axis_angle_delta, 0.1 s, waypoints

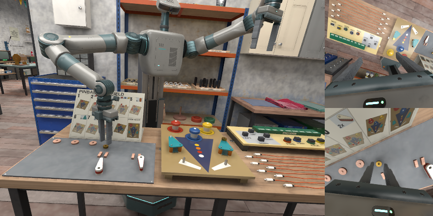R 393 -473 44, 0 0 -100, 87 49 0, 37. L 631 229 533, 0 0 -100, 0 -100 0, 128. Base. Camera 1130 -598 452, -82 48 -30, 48 87 7

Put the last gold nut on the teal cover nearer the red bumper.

right position: 0.0 0.0 -2.7
left position: 0.0 0.0 0.0; rotation: -0.59 -0.80 0.05 0.1
base: 0.0 0.0 0.0
